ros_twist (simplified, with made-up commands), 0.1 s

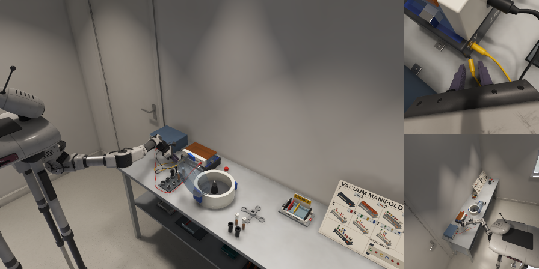R 914 -237 16, 42 -41 -81, -68 -73 1, 29. Base. Camera -134 -1388 1177, 64 56 -52, 65 -76 -1

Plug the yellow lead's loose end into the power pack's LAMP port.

twist: {linear: {x: 0.000, y: 0.000, z: 0.000}, angular: {x: 0.00, y: 0.00, z: 0.00}}
gripper: {position: 0.000}
cmd_vel: {linear: {x: 0.000, y: 0.000}, angular: {z: 0.00}}
